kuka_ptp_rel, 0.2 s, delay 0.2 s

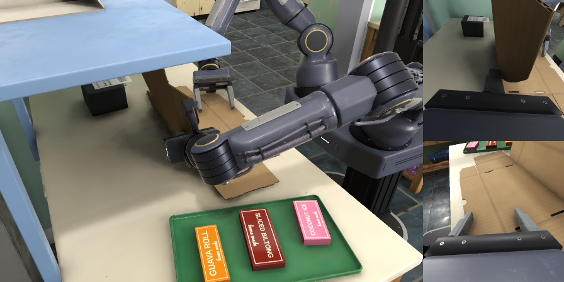R joints 32 34 18 112 48 46 46, 455 -125 18, 21 85 -48, 97 -23 1, 88. L joints 15 61 19 51 32 77 75, 638 82 87, -1 -93 -38, -100 1 0, 0. Torso joints 367. Base. Camera 830 719 542, -32 -75 -58, -92 40 -1

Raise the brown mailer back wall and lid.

R: PTP_REL {A1 -0.02, A2 0.00, A3 -0.01, A4 -0.03, A5 -0.02, A6 0.02, A7 0.06}
R: GRIP(88.0)
L: PTP_REL {A1 1.26, A2 -5.53, A3 -0.32, A4 11.60, A5 1.11, A6 -8.43, A7 -1.82}
L: GRIP(0.5)
